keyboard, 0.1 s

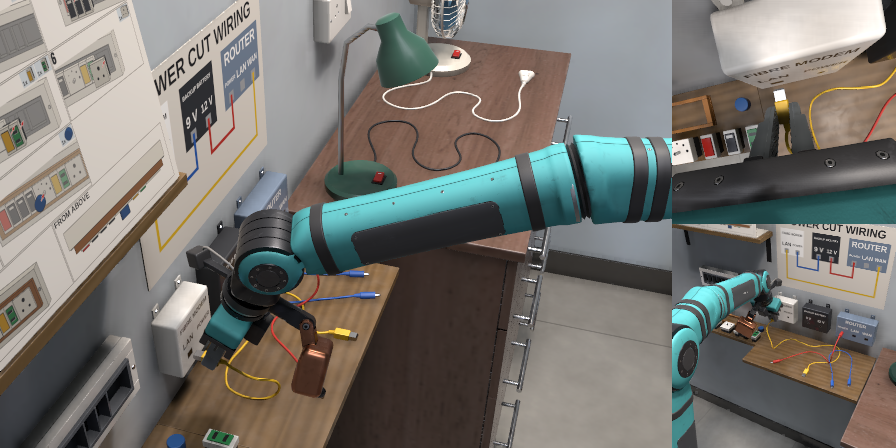R -172 808 841, -41 90 14, 31 0 95, 14. Base. Camera 921, 0 57 82, 100 0 0

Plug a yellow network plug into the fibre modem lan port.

> a2 w1 x7
